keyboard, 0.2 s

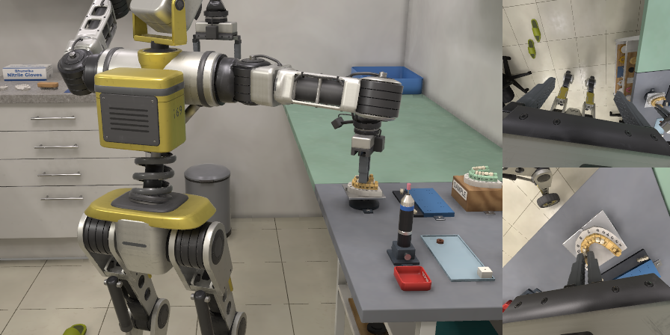R 289 526 1473, 0 100 0, 41 0 91, 7. L -100 278 1755, 0 100 0, 95 0 -30, 110. Base. Camera 612, 0 32 95, 100 0 0

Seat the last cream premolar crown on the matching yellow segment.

R> f3 x3
